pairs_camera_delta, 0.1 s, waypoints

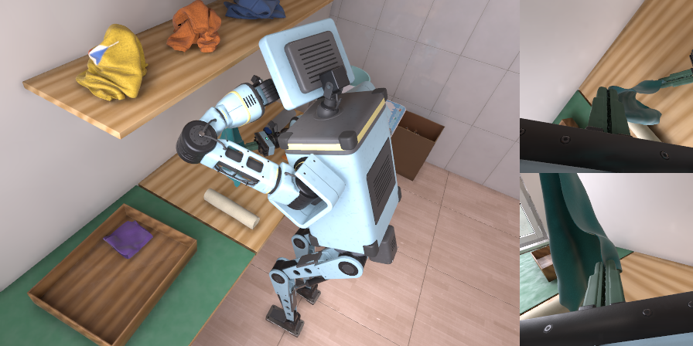R -69 -103 1493, -91 23 -35, -41 -67 62, 2. L -97 -215 1303, -58 19 79, 77 46 45, 2. Base. Camera 1149, 10 -71 -69

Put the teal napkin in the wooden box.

R: position x=+1 y=-21 z=+7 rotation rx=+1.7 ry=-7.1 rz=-8.4 grip=-2 | L: position x=-6 y=+1 z=+1 rotation rx=-1.7 ry=+3.2 rz=+4.5 grip=-2 | base forward=+0 left=+0 turn_left=+0.0
